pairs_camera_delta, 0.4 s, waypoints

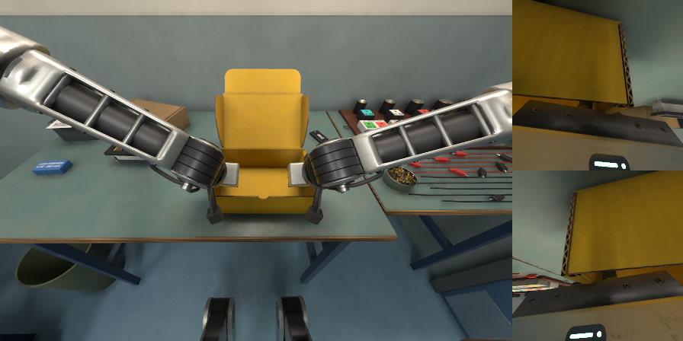R 132 25 460, 7 17 98, -100 6 6, 14. L -100 25 461, -7 17 98, -100 -7 -6, 14. Base. Head -1 47. Camera 375, 0 -69 -73

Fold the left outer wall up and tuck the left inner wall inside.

R: position x=+1 y=+5 z=+9 rotation rx=+1.7 ry=-0.4 rz=+0.3 grip=+16 | L: position x=-1 y=+5 z=+9 rotation rx=+2.0 ry=+0.5 rz=-0.5 grip=+16
